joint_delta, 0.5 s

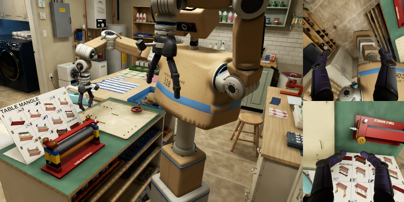R joints 112 48 -121 93 -74 14 97, 410 -389 221, 1 1 -100, 81 59 1, 36, tips 0 -27 146, 0 26 146. L joints 164 11 -140 91 -72 71 -123, 340 230 521, 0 0 -100, 0 -100 0, 126, tips 0 75 146, 0 -74 147. Torso joints 688. Base. Camera 704 741 725, -50 -78 -38, -85 53 4

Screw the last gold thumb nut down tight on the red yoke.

R529548451466502512192501t500500500i500500500 B500500500
